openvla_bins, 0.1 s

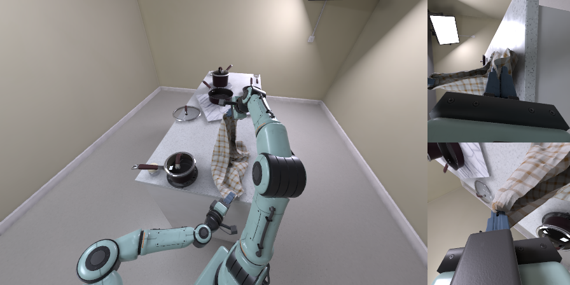R 81 -145 721, -28 6 96, 12 99 -2, 3. L 85 258 686, 59 -39 71, -20 78 59, 6. Camera 1622, 0 -72 -69

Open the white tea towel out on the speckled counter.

127 127 129 129 129 130 15 128 127 127 128 127 129 0
